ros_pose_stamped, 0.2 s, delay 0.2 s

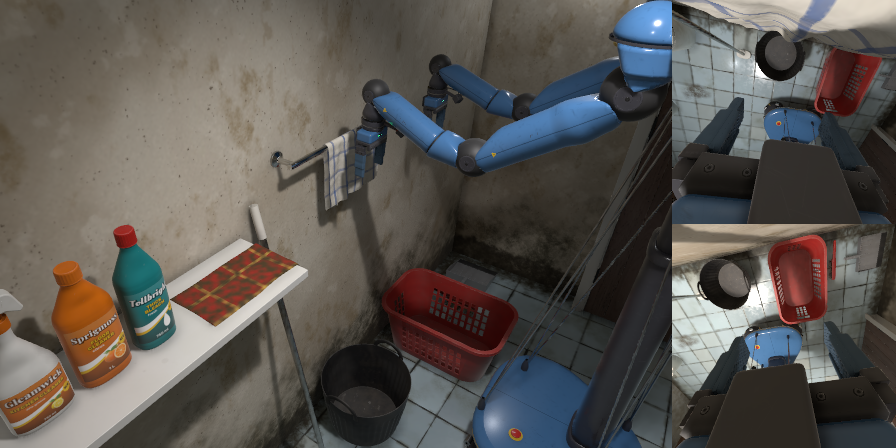R 684 -216 1144, 0 0 -100, 0 -100 0, 94. L 684 212 1161, 5 0 -100, 0 -100 0, 94. Camera 12 1295 1776, 50 -68 -54, -81 -59 0
right_pose: {position: {x: 0.6835, y: -0.2156, z: 1.1435}, orientation: {x: 1.000, y: 0.000, z: 0.000, w: 0.000}}
right_gripper: {position: 0.0940}
left_pose: {position: {x: 0.6840, y: 0.2116, z: 1.1613}, orientation: {x: 1.000, y: 0.000, z: 0.027, w: 0.002}}
left_gripper: {position: 0.0940}

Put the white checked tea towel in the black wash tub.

right_pose: {position: {x: 0.6823, y: -0.2156, z: 1.1442}, orientation: {x: 1.000, y: 0.000, z: 0.000, w: 0.000}}
left_pose: {position: {x: 0.6887, y: 0.1887, z: 1.2064}, orientation: {x: 0.987, y: 0.000, z: 0.158, w: 0.001}}
left_gripper: {position: 0.0720}
